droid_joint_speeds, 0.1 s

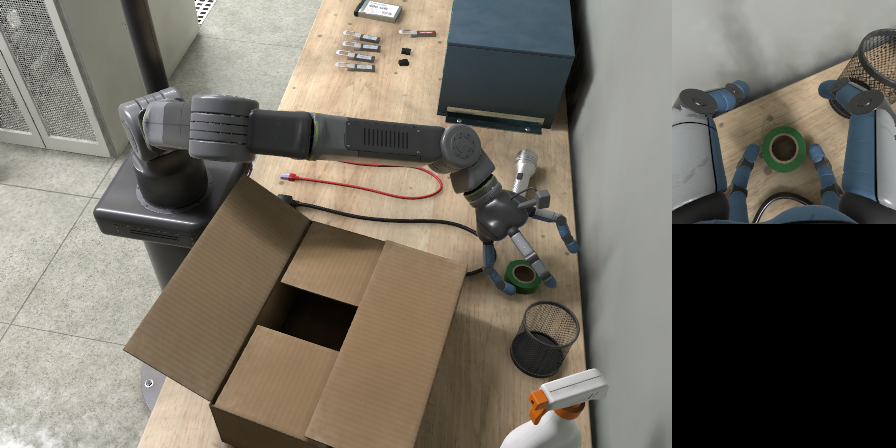R joints -134 -56 -115 82 77 -48 31, 756 -161 955, 70 -36 -62, -71 -43 -56, 106, tips 0 -61 147, 61 0 147, 0 61 147, -61 0 147. Camera 540 -846 1785, -13 65 -75, 98 20 0

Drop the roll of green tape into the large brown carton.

[-0.02, -0.01, -0.03, -0.03, 0.00, 0.02, -0.01, 0.29, 0.000, 0.000, 0.000, 0.000, 0.000, 0.000, 0.000, 0.000, 0.000, 0.000, 0.000, 0.000]
